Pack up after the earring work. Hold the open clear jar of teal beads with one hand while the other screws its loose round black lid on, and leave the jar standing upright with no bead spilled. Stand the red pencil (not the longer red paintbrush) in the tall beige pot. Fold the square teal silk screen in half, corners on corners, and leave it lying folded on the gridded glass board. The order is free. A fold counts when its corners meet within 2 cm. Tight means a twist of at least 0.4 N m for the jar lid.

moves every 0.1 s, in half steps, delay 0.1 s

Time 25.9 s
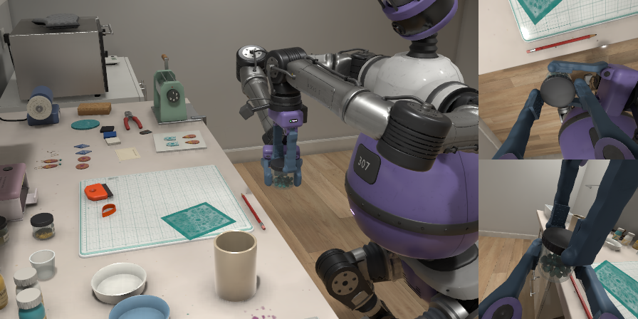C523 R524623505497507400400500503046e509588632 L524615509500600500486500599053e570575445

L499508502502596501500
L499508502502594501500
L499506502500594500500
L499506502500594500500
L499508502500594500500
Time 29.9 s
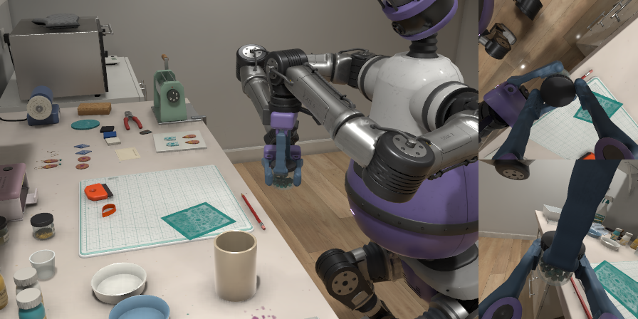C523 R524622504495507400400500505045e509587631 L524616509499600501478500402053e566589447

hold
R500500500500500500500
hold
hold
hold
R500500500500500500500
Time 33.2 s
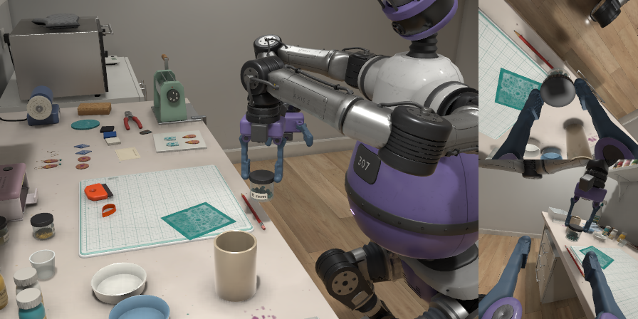C523 R530614543497507400400500503085e524587674 L511618496500600500600500493053e570576444

L479502480500424500500e499496502
L481500481500424500500e499494502
L481500481500424500500
L481500481500424500500
L481500481500424500500
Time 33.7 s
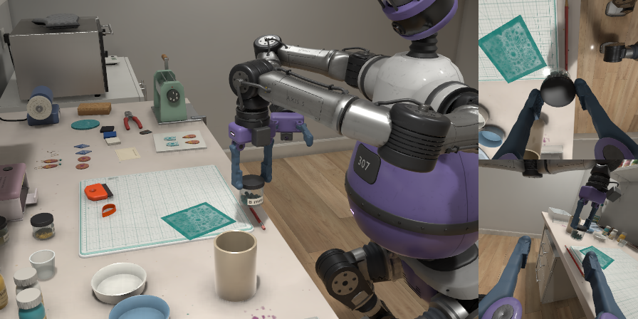C523 R530615543497507400400500503085e524587674 L505618491500600500580500560053e570575445

L479500480500424500500
L479500480500424500500e499494504
L481502481500424500500e499492504
L481500481499424502500e499492504
L479502480499424502500e496496505
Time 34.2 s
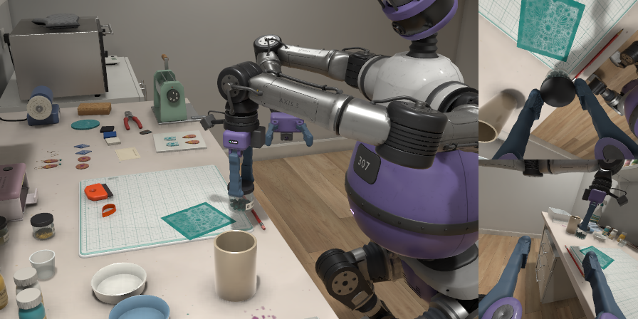C523 R530615543497507400400500503085e524587674 L500618485500600500519500598053e569574446

L479500480500424500500e493496508
L481500481500424500500e493496508
L481500481500424500500e493496508
L479500480500424500500e492494510
L479500480500424500500
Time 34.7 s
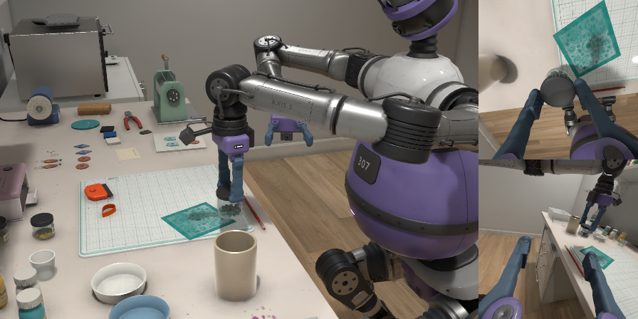C523 R530614543497507400400500503085e524587674 L494618480500600500449500586053e567573448

L481500481500424500500
L481502481500424500500
L481502481499424502500
L481502481499424502500e492492510
L479500480500424500500
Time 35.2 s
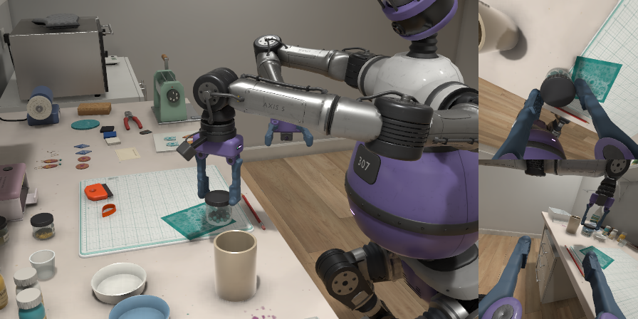C523 R530614543497507400400500503085e524587674 L489619474500600500405500531053e565572451

L479498480500424500500
L481502481500424500500
L481502481500424500500
L479502480500424500500
L479500480499424502500e485494518
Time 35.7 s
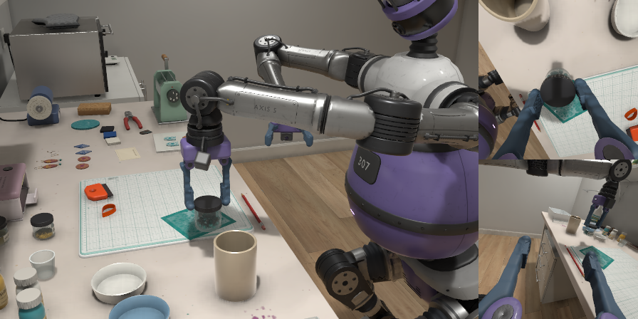C523 R530615543497507400400500503085e524587674 L483619469500600500408500460053e561573455

L481504481499428502500
L480510483499434502500
L482526483500450500500
L487540487500472500500
L492548491500488500500
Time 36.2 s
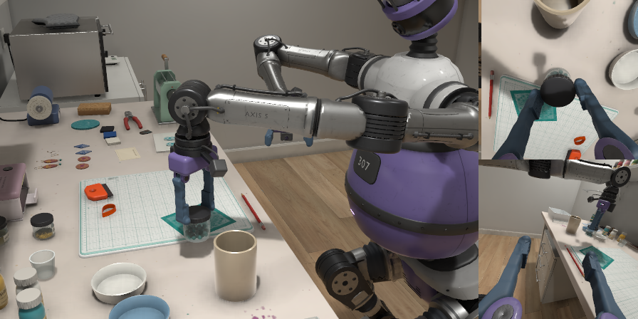C523 R530615543497507400400500503085e524587674 L479624465500600500440500420053e558576459

L492546491
L495536496
L498522499
L500514500
L500512500
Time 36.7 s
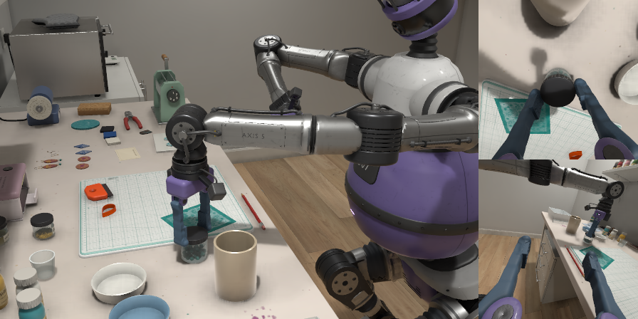C523 R530614543497507400400500503085e524587674 L478633463500600500442500419053e558580459

L500514500500500500522
hold
hold
hold
L501512498498500499500
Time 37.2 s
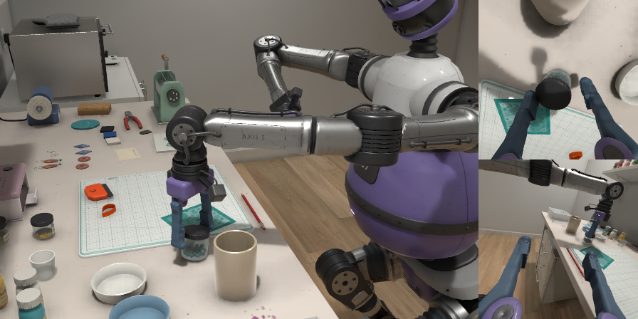C523 R530615543497507400400500503085e524587674 L478633464500600501442500419075e558581459

hold
L500498500
hold
hold
hold
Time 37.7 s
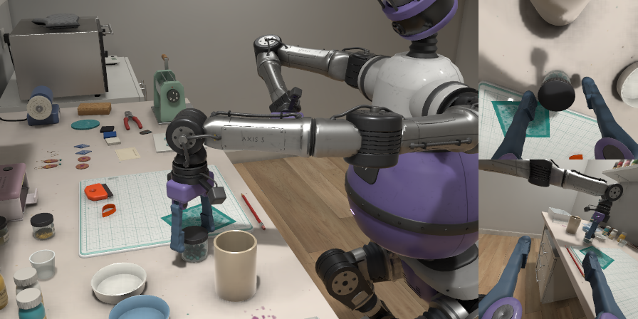C523 R530614543497507400400500503085e524587674 L478634463500600500442500419075e558581459

L500478500
L498458499
L497444501
L499446504500502500500
L499468510500516500500
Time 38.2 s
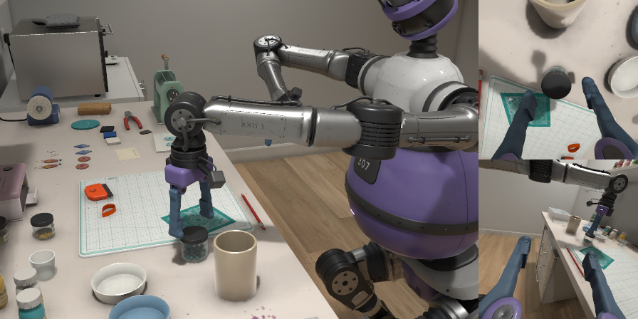C523 R530614543497507400400500503085e524587674 L477624464500600500441500419075e557576461

L500492519500532500504
L498506531501550498500
L499508540500564500507
L500506544500570500500e498496506
L499506542500572500503
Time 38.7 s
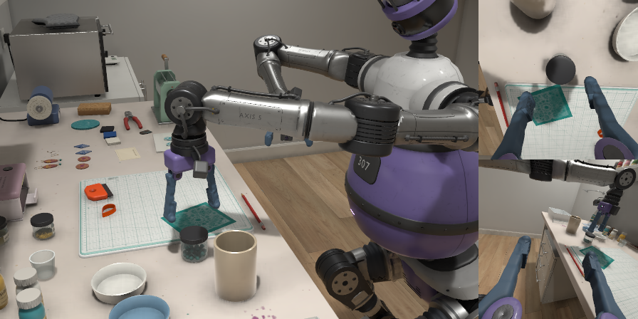C523 R530615543497507400400500503085e524587674 L477624471500600500413500450082e556577462

L497506546500572500500
L499508546500572500503
L500506544500572500500
L500506544501574498503
L500508544501574498500e492498518
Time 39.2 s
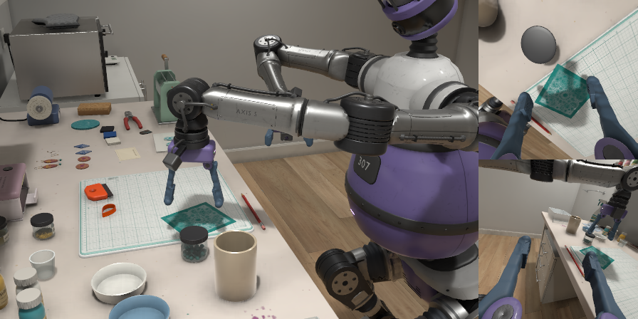C523 R530614543497507400400500503085e524587674 L477625485500600500403500524091e554578466

L500508544500572500500
L499506542500568500500
L498506537502560501504
L499506527502546501500
L500502519500530500500
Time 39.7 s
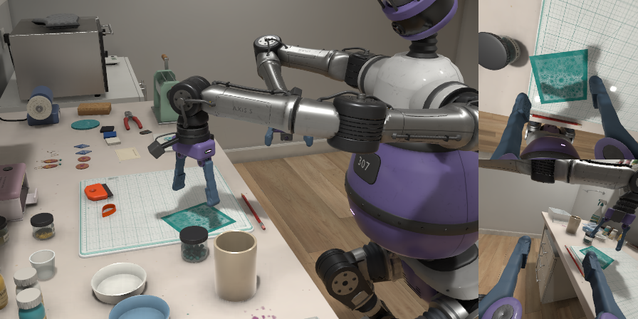C523 R530615543497507400400500503085e524587674 L477627494500600500430500572095e553578469

L499500508500516500500
L499500502
R500500500
hold
L500504500
L503520499
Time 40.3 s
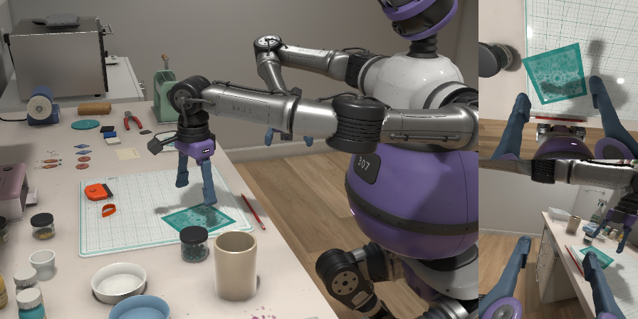C523 R530614543497507400400500503085e524587674 L476627496500600500438500579095e552579470

L503536499
L503546499500498500500
L502548501e499514496
L502538501e499508497
L502524501e499508497
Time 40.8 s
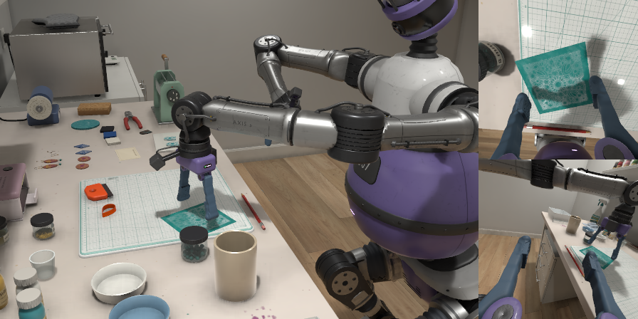C523 R530615543497507400400500503085e524587674 L477638496500600500438500578095e552583468

L501516498e501508496
L500512500e498508499
L500512500
L500510500
hold
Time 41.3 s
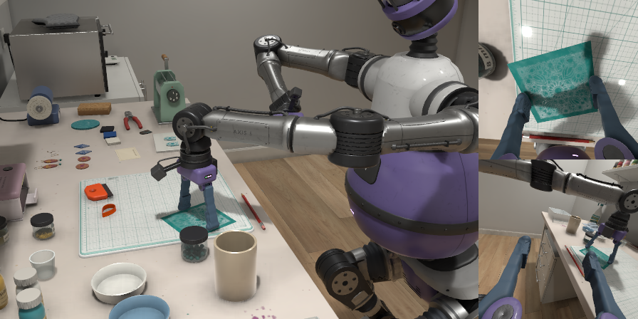C523 R530614543497507400400500503085e524587674 L477642496500600500438500578095e552585468

hold
L498504499500500500493
L498502499500500500490
L498502499500500500490
L499504497500500500490
L497502497
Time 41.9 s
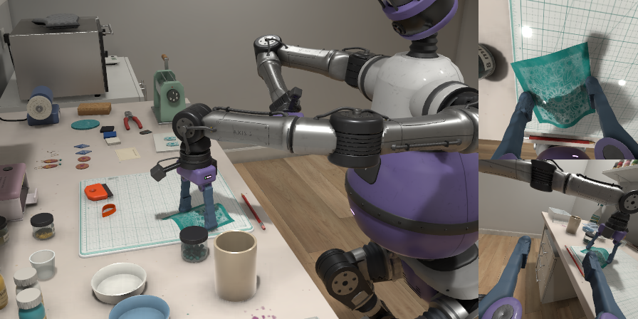C523 R530614543497507400400500503085e524587674 L477642496500600500438500578085e552585468

L497502497500500500490
L498502499500500500490
L498504499500500500490
hold
L498504499500500500493
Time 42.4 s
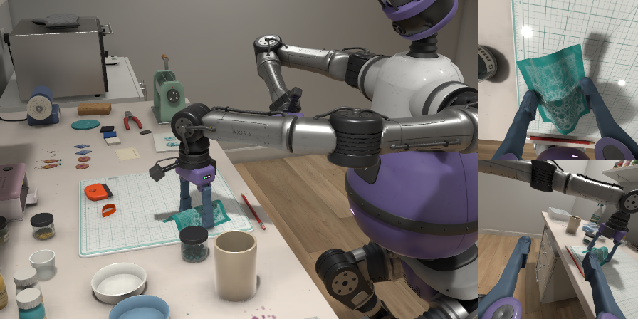C523 R530614543497507400400500503085e524587674 L476641495500600500437500578065e552585469

hold
L496504499500502500494
hold
L498504499500500500494
L499504497
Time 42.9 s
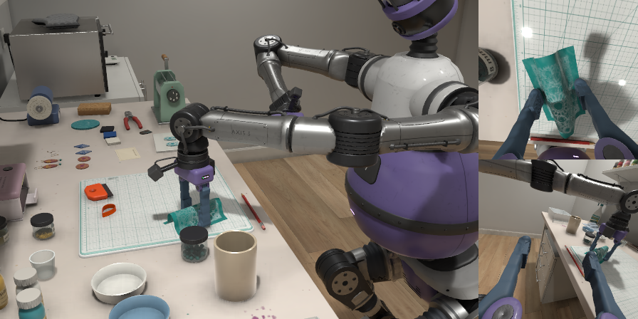C523 R530614543497507400400500503085e524587674 L476641495500600500438500578049e552585469

hold
L499504497
L496504499501500498497
L498502499
L500502500500500500500
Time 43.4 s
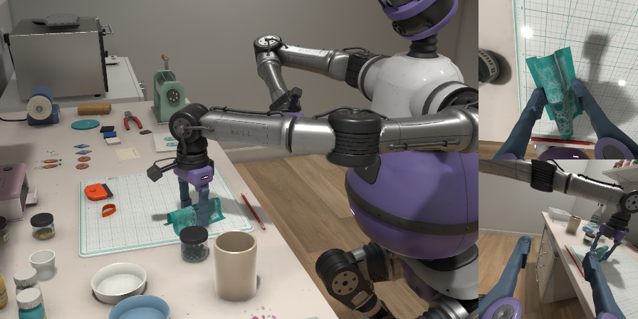C523 R530614543497507400400500503085e524587674 L475641495500600500438500578044e551585470

hold
hold
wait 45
L500502500500500500496
L500500500
L500498500500500500490
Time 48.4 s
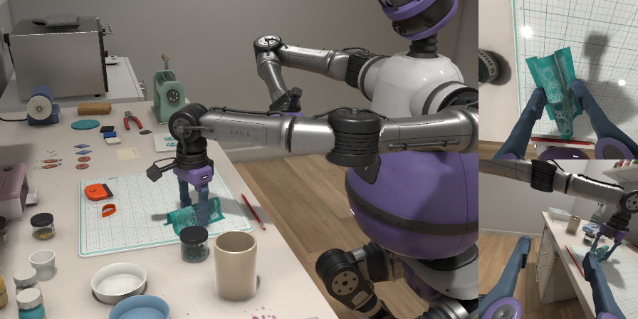C523 R530614543497507400400500503085e524587674 L475641495500600500438500578040e551585470

L500496500
L500494500500500500492
L500494500
L498494499500500500493
hold
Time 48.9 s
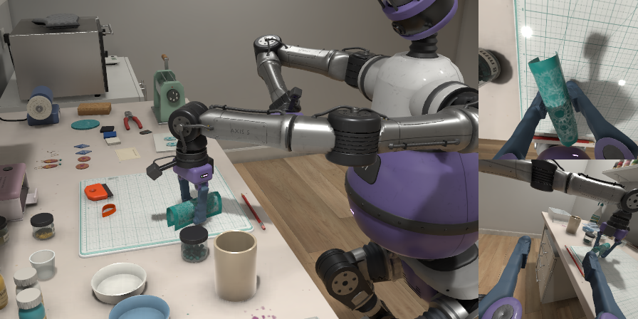C523 R530614543497507400400500503085e524587674 L475640495500600500438500578022e552585470

L500496500500500500493
L502494501
L500494500
hold
hold
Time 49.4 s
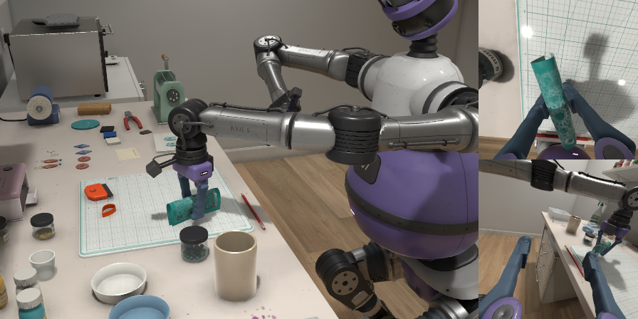C523 R530614543497507400400500503085e524587674 L475639495500600500438500578012e551584470

hold
L500500500500500500494
L500498500500500500494
L500498500500500500494
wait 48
L500498500
hold
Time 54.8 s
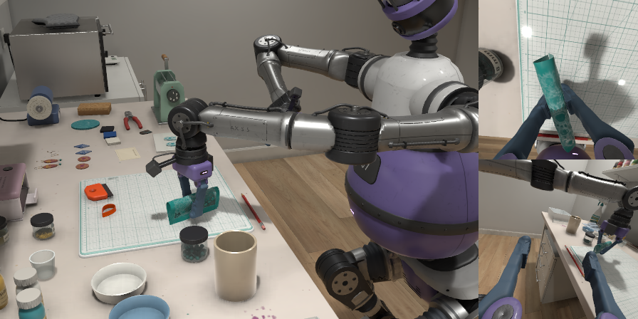C523 R530614543497507400400500503085e524587674 L475639495500600500438500578002e551584470

L500496500
hold
hold
hold
R496494499502498501497 L505478504503496497500
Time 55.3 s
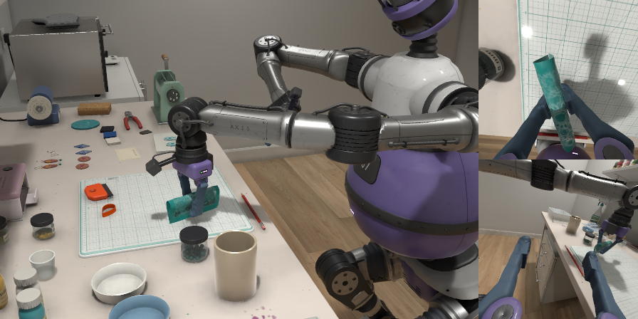C523 R530614543497507400400500503085e524587674 L475638495500600500438500578002e551584470

R491488497504494499492 L512456508506490494500
R487484494506492500500 L523444518516482491500
R485484493508492501486 L537442529526474486500
R484480492510490501500 L550452540539464486500e526494450
R480478491510490501492 L559466550549458485500
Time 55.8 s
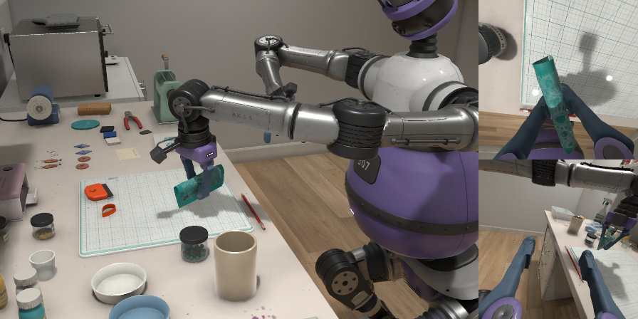C523 R528611542502512401400500498070e524587675 L480627499506599512428496569002e553580468

R478476490512490502500 L563472551554456484500
R476472490514488503492 L565472552554454484500
R474470489514486503500 L564470553554452484500
R474470489512486502493 L562470553556454483500e571544423
R476472490513488500500 L560470552556454483500
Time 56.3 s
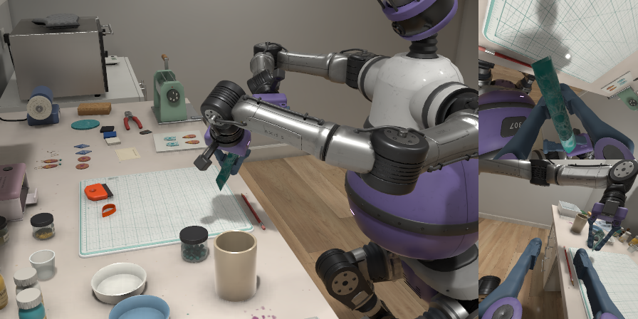C523 R520603539514525404401499485050e521592671 L499617514501578562404484523002e570590442

R480474491512488502495 L561470550554454484500
R482478492510490501500 L556472546551458486500
R484480492508492501496 L550474540546462488500
R485484493508492503500 L536482531535470491500
R489486494506494502500 L525488521525480494500
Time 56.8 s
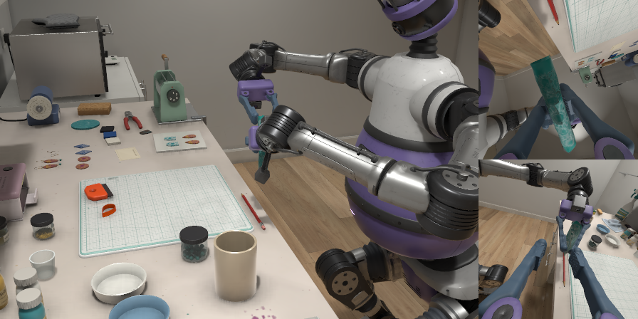C523 R515597537523534409403500476038e518589665 L513610526479544587402496478002e589599429

R491490497504496499500 L511494510
R492492497504496499500 L504498501504498499500
L500500500
R500500500500500500497
hold
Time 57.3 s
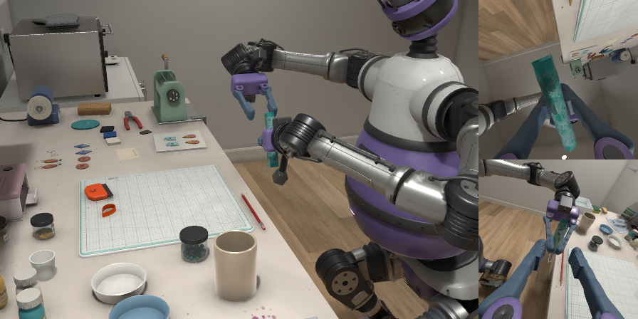C523 R513595536526538411404500472038e517588662 L516608528474537589404500472002e591600428

R500500500
hold
hold
hold
R503506486
R507512473
